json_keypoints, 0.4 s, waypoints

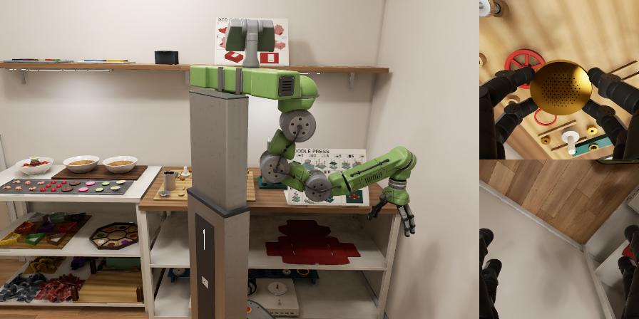R 379 -423 926, 0 0 -100, 0 100 0, 126, tips 18 -74 147, 18 74 147, -18 74 147, -18 -74 147. L 291 565 963, 0 0 -100, -92 -40 0, 51, tips 19 35 146, 18 -32 146, -18 -30 146, -18 33 146. Base. Camera -741 -979 1522, 57 77 -30, 81 -59 1
{"right": {"points": [379.1, -422.6, 1046.1, 378.8, -495.6, 926.1, 378.8, -349.5, 926.1], "thumb": [18.4, -73.8, 146.7], "index": [18.4, 73.7, 146.7], "middle": [-18.4, 73.7, 146.7], "ring": [-18.4, -73.7, 146.7]}, "left": {"points": [292.1, 564.5, 1083.0, 259.0, 550.6, 963.1, 324.0, 578.9, 962.9], "thumb": [19.0, 35.1, 146.4], "index": [18.4, -31.9, 146.4], "middle": [-18.4, -30.1, 146.1], "ring": [-18.4, 32.8, 146.4]}, "base": [0.0, 0.0, 0.000]}

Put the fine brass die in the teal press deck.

{"right": {"points": [379.1, -422.8, 1046.1, 378.7, -495.7, 926.0, 378.7, -349.6, 926.2]}, "left": {"points": [430.3, 539.9, 1136.9, 404.9, 528.1, 1016.9, 456.0, 550.9, 1016.9], "thumb": [18.7, 21.7, 143.6], "index": [18.4, -10.2, 140.6], "middle": [-18.4, -11.0, 141.1], "ring": [-18.4, 10.9, 141.4]}, "base": [0.0, 0.1, 0.000]}
